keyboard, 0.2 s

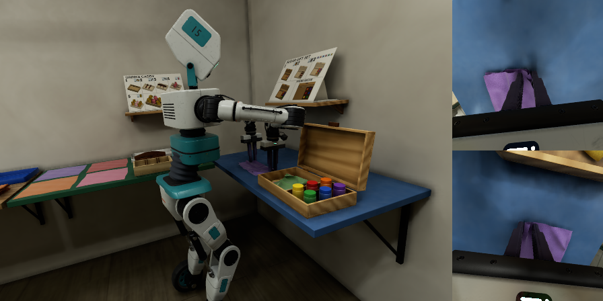R 225 416 1217, -2 100 5, -92 0 -38, 20. L 140 416 1424, 2 100 -5, 93 0 38, 20. Base. Camera 1234, -2 23 97, 100 8 0

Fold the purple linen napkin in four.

R> d1 w1 L> d1 w1
